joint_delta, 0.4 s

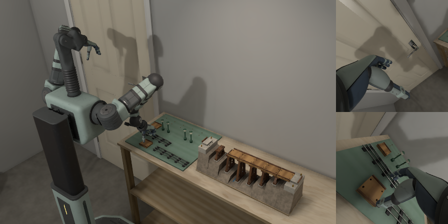R joints 109 13 36 132 54 49 23, 398 -142 911, 0 0 -100, 100 -5 0, 71, tips 12 -3 105, 20 81 106, 5 81 105, -8 34 55. L joints 161 -14 -54 100 -58 -28 6, 483 328 1309, 0 0 -100, -100 0 0, 81, tips 13 10 103, 18 -89 104, 3 -89 105, -11 -90 102. Torso joints 824. Base. Camera -821 -1270 2092, 67 53 -52, 59 -80 -6

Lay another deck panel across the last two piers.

R459429510482557507601501t500500500i500500500m500501500r500500500 B500500500
